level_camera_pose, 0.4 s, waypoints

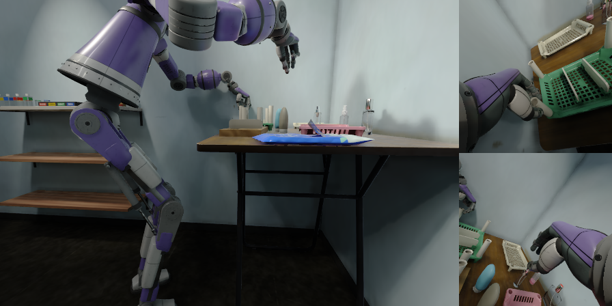R 222 -194 820, 33 82 47, 47 -58 67, 24, tips 15 27 125, 23 66 125, 6 67 126, -10 40 66. L 87 -59 1311, 1 100 -2, -99 0 -11, 17, tips 14 -28 125, 24 -60 126, 6 -62 125, -10 -43 56. Base. Camera 806, 0 16 99, 100 0 0
R556451455533582547547442567024t500500500i500500500m500500500r500500500 L522485578501600498401500489017t500500500i500500500m500500500r500500500 B500500500

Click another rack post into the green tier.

R556451455534582547547442567024 L522481578500600497401500489029t501505500i499492500m500494500r500501505
